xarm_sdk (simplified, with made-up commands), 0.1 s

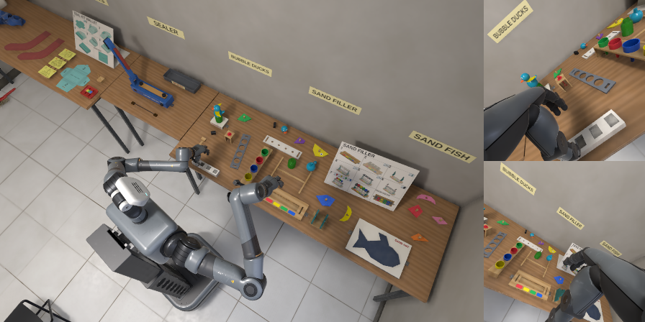R 491 -290 520, 0 0 -100, 100 0 0, 96, tips 17 -13 122, 29 106 123, 6 107 125, -18 107 121. L 523 229 134, 0 -1 -100, -98 -17 1, 66, tips 17 -5 123, 27 -88 125, 6 -88 125, -13 -40 67. Base. Camera 79 -603 1798, 31 34 -89, 67 -74 -5
right.set_servo_cartesian([490.9, -290.0, 520.2, 180.0, 0.0, 90.0])
right.set_gripper_position(850)
right.move_thumb(16.8, -12.7, 121.9)
right.move_index(29.1, 106.0, 123.5)
right.move_middle(5.6, 107.0, 124.6)
right.move_ring(-18.0, 106.8, 121.1)
left.set_servo_cartesian([522.9, 229.2, 134.2, 179.7, -0.5, -80.0])
left.set_gripper_position(585)
left.move_thumb(17.1, -5.5, 123.2)
left.move_index(27.3, -87.9, 124.9)
left.move_middle(5.6, -88.2, 124.6)
left.move_ring(-13.1, -40.0, 66.6)
base.move(0.0, 0.0, 0.0)

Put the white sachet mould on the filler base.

right.set_servo_cartesian([492.1, -290.0, 519.7, 180.0, 0.0, 90.0])
left.set_servo_cartesian([525.2, 230.0, 100.1, 179.6, -0.5, -79.6])
left.move_thumb(17.2, -5.8, 123.5)
left.move_index(27.1, -88.1, 124.9)
left.move_middle(5.6, -88.4, 124.6)
left.move_ring(-13.1, -40.0, 67.0)
base.move(-0.2, 0.0, 0.0)
